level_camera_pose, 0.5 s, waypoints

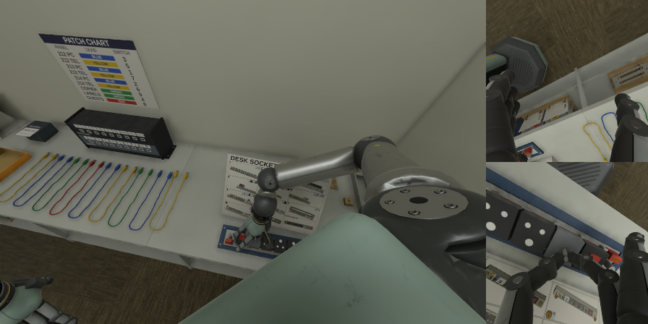R 48 760 254, -9 99 -9, -92 -12 -38, 1, tips 0 -12 144, 23 84 143, 0 7 147, -23 81 144. L -504 628 32, 1 100 0, -71 1 70, 126, tips 0 76 145, 23 -74 147, 0 -74 147, -23 -74 147. Base. Head -30 50. Camera 838, 0 77 64, 100 0 0
R512690313491599491408488462001t500500500i500500500m500500500r500500500 L374657258501600500429501570126t500500500i500500500m500500500r500500500 B500500500 E500500

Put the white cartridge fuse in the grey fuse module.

R512693314492599491408489463000t500507497i500506496m500488495 L374657258502600500429501570126 E502500
